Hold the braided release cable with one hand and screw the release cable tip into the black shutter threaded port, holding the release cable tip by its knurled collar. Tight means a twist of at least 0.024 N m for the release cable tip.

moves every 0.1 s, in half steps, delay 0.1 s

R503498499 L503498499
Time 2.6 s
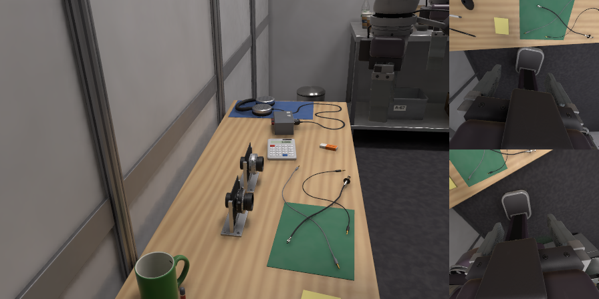C525 R620559475501600500544500590094e675464456 L570563416501600499544500590094e618468383

B503497502
B510491509
B519482517
B529473525
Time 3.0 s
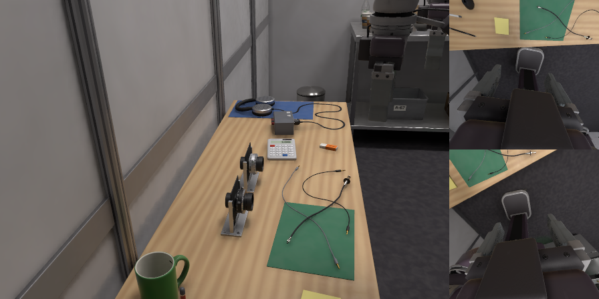C525 R619558475500600500543500590094e674464458 L570563416501600500543500590094e618468385

B537467531
R495504511 L495502511 B542463535
B545459538
B545459539
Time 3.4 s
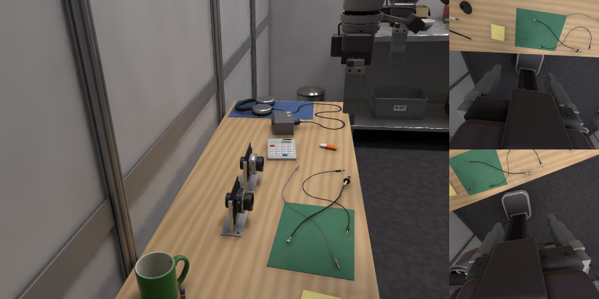C525 R602559493501600500533500594094e661464477 L559563428501600499533500594094e611468399

B543461537
B539465534
B533471528
B524478521
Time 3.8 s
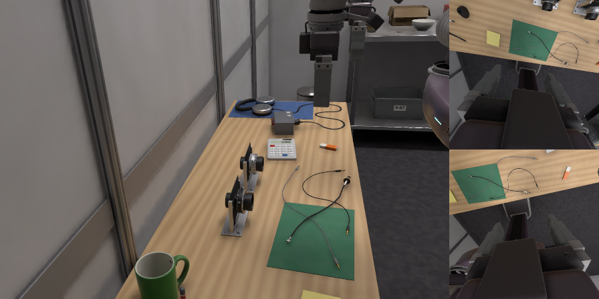C525 R583559508501600499522500597094e643464499 L547563439501600499523501597094e603468416

B515486513
B506494506
hold
hold
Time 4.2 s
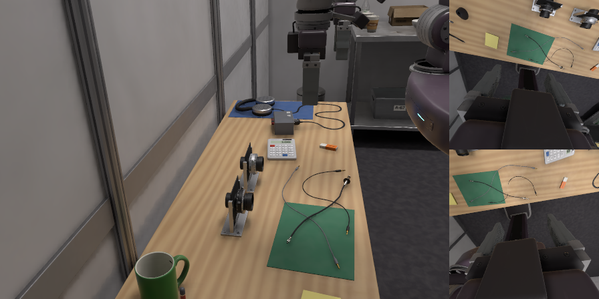C525 R577559511501600500519500598094e636464507 L544563441501600499519501598094e599467422

hold
hold
hold
hold
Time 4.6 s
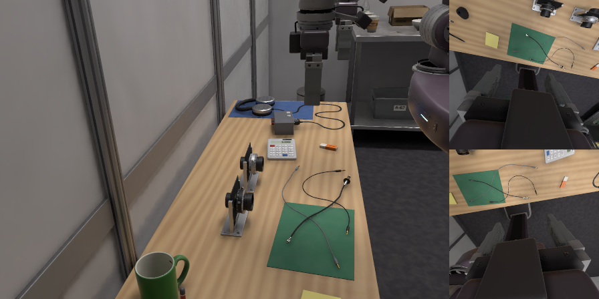C525 R578559511501600500519500598094e635464507 L544563440501600499520500598094e599468422

hold
R502504494500498500460 L503498497500500500460
R492538479500488500460 L503498499500500500460
R481572461500478500460 L502498501500500500460
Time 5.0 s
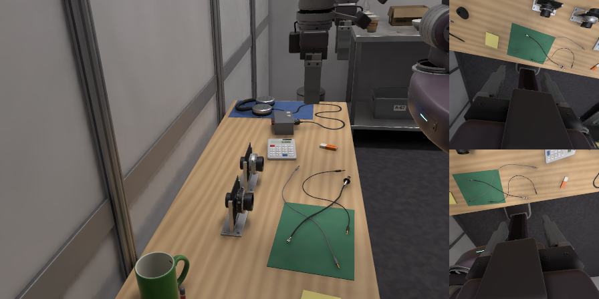C525 R577560510501600500517500599058e635464507 L544563441501600499520500598061e599468422

R475588452500474500476 L500500500500500500470
R476590451499472502500
R478588451499472504500
R478590451499472504500
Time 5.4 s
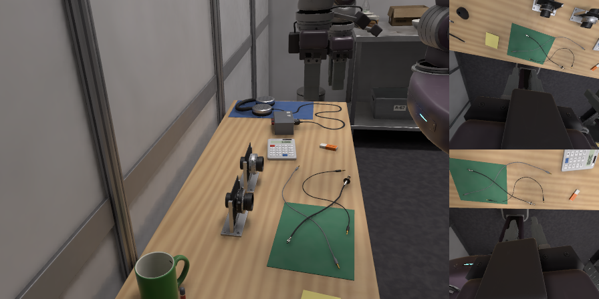C525 R572580500501600501497500600030e618468505 L544563441501600499520501598024e599468422

R479588452497472501500
R478588451497470501500
R478590451499470504500
R478588451499472504500
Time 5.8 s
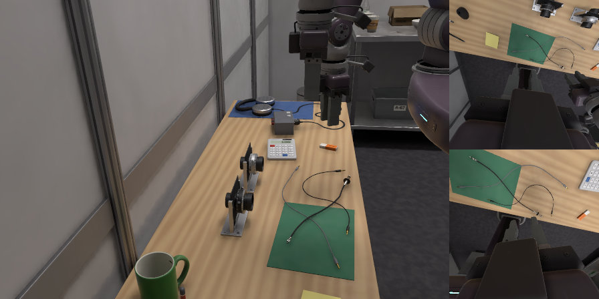C525 R567600489501600501476500597030e599479498 L544563441501600499520501598024e599468422

R478588451497472501500
R479588454497472501500
R480592456499474504500
R481594461499478504500
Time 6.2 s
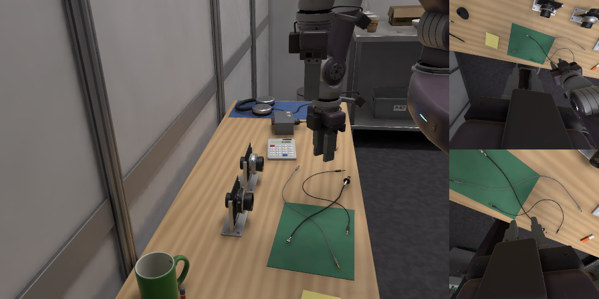C525 R562618480501600500458500591030e585495488 L544563441501600499520501598024e599468422

R483594466499480502500
R486594471497482501500
R491582476497486503500
R493562483499490504500
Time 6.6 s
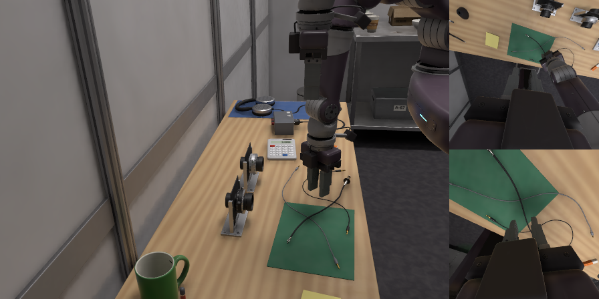C525 R558641472501600500444500583030e576514480 L544563440501600499520501598024e599468422

R497534491499494502500
hold
hold
hold
